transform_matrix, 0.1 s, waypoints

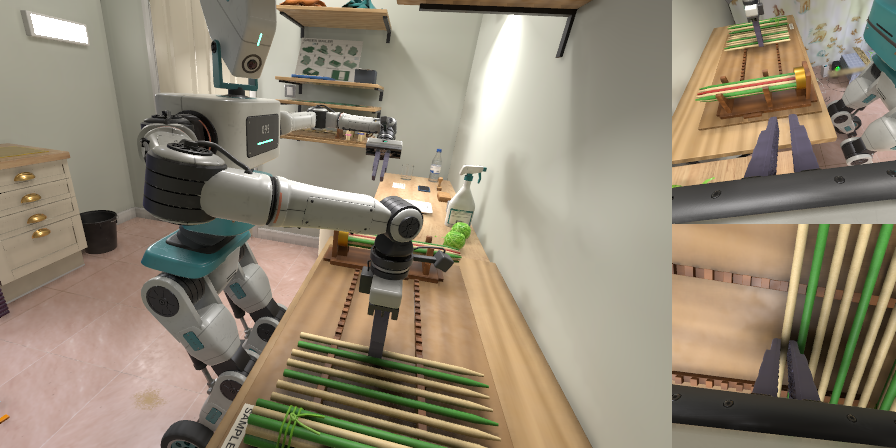R 511 -336 38, 0 0 -100, -1 -100 0, 11. L 441 282 217, -2 -82 -58, -100 2 0, 16. Base. Camera 495 -810 467, -16 91 -38, 98 20 8
right matrix: 1.000 -0.012 0.000 0.511 -0.012 -1.000 0.002 -0.336 0.000 -0.002 -1.000 0.038; gripper: 0.011
left matrix: -0.013 -1.000 -0.021 0.441 -0.576 0.025 -0.817 0.282 0.817 0.001 -0.576 0.217; gripper: 0.016
base: 0.000 0.000 0.000

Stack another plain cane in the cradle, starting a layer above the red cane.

right matrix: 1.000 -0.012 0.001 0.509 -0.012 -1.000 0.001 -0.326 0.001 -0.001 -1.000 0.058; gripper: 0.009
left matrix: -0.013 -1.000 -0.021 0.440 -0.576 0.025 -0.817 0.283 0.817 0.002 -0.577 0.217
